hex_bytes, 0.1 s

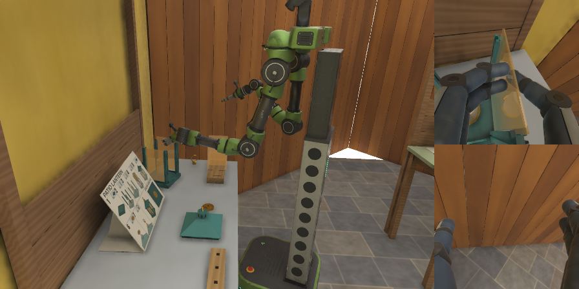R 113 477 2086, -38 37 85, 80 -33 50, 126, tips 0 -75 146, 12 74 147, -12 74 147. L -279 652 1654, -70 50 51, 52 -15 84, 0, tips 0 9 145, 12 -5 141, -12 -5 142. Base. Camera 875, 1 37 93, 100 -2 0

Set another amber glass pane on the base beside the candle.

8008008008008008000008008008008008008008008008007D87F7816800800800FFF800800800800800800800800800800800800
